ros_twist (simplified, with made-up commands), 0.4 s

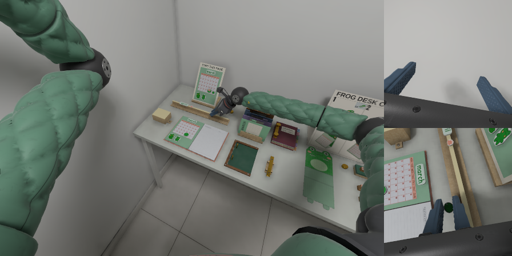R 840 -296 68, 39 47 -79, 77 -64 0, 17. L 472 376 999, 58 74 32, 73 -30 -62, 110. Base. Head -12 47. Camera 142 -22 749, 66 -14 -74, -21 -98 0

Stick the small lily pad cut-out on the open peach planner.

right_twist: {linear: {x: -0.122, y: 0.187, z: 0.000}, angular: {x: 0.00, y: 0.00, z: 0.00}}
right_gripper: {position: 0.015}
left_twist: {linear: {x: 0.000, y: 0.001, z: 0.000}, angular: {x: 0.00, y: 0.00, z: 0.00}}
left_gripper: {position: 0.110}
cmd_vel: {linear: {x: 0.000, y: 0.000}, angular: {z: 0.000}}
head: {pan: 0.00, tilt: 0.00}
